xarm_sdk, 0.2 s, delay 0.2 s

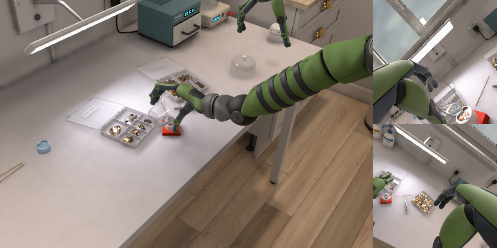R 688 -212 1048, 0 0 -100, 100 0 0, 118, tips 15 -28 141, 23 110 144, 6 110 144. L 840 13 838, 61 19 -77, -79 5 -61, 84, tips 15 10 143, 23 -89 144, 6 -88 144. Camera 247 773 1585, 44 -64 -63, -80 -60 4
right.set_servo_cartesian([688.3, -211.8, 1048.4, -179.9, 0.0, 90.0])
right.set_gripper_position(850)
right.move_thumb(15.1, -27.7, 140.8)
right.move_index(23.2, 110.2, 143.8)
right.move_middle(6.2, 110.4, 143.8)
left.set_servo_cartesian([840.1, 13.3, 837.6, -141.6, 10.1, -85.4])
left.set_gripper_position(603)
left.move_thumb(15.2, 10.0, 143.4)
left.move_index(23.0, -89.4, 144.0)
left.move_middle(6.0, -88.2, 143.8)

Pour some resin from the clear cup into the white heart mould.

right.set_servo_cartesian([688.3, -211.8, 1048.4, -180.0, 0.0, 90.0])
left.set_servo_cartesian([841.0, 18.3, 834.6, -143.2, 2.0, -85.7])
left.set_gripper_position(494)
left.move_thumb(14.9, 4.0, 145.4)
left.move_index(22.4, -82.6, 143.9)
left.move_middle(6.0, -85.9, 143.5)
